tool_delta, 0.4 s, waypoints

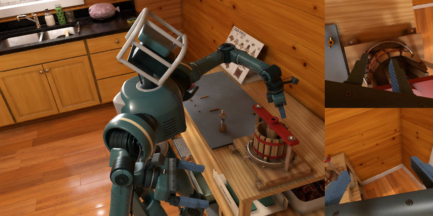R 41 608 529, 95 31 -3, -3 0 -100, 110. L 459 802 1083, 31 95 -4, -13 0 -99, 38. Base. Camera 1047, -6 55 83, 99 10 0

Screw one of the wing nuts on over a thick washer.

R500500500 L461368555509483463500 B500500500
